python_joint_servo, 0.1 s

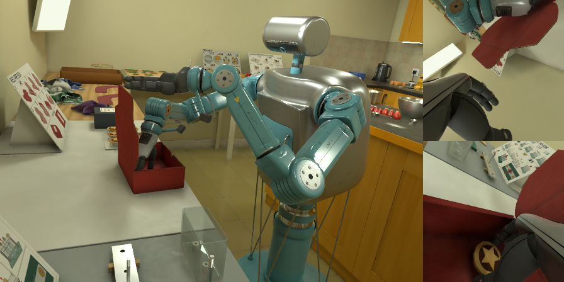R joints 77 10 -59 74 56 -67 2, 625 21 23, 1 0 -100, 64 77 1, 40, tips 15 9 124, 15 83 125, 6 44 67. L joints 71 31 -28 110 45 -55 -80, 680 153 330, 100 6 0, -6 99 14, 45, tips 15 -17 124, 21 -77 125, 4 -77 125. Torso joints 189. Base. Camera 784 923 458, -36 -88 -31, -93 35 10
right.servo_j([1.350, 0.180, -1.038, 1.289, 0.969, -1.171, 0.033])
right.gripper.move(0.040)
right.move_thumb(0.015, 0.009, 0.124)
right.move_index(0.015, 0.083, 0.125)
right.move_middle(0.006, 0.044, 0.067)
left.servo_j([1.237, 0.539, -0.480, 1.913, 0.781, -0.967, -1.396])
left.gripper.move(0.045)
left.move_thumb(0.015, -0.017, 0.124)
left.move_index(0.021, -0.077, 0.125)
left.move_middle(0.004, -0.077, 0.125)
torso.move(0.189)
base.move(0.000, 0.000, 0.000)

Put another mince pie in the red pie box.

right.servo_j([1.352, 0.182, -1.037, 1.294, 0.971, -1.176, 0.035])
right.gripper.move(0.041)
right.move_thumb(0.015, 0.008, 0.124)
right.move_index(0.015, 0.084, 0.125)
right.move_middle(0.006, 0.043, 0.073)
left.gripper.move(0.046)
left.move_thumb(0.015, -0.016, 0.124)
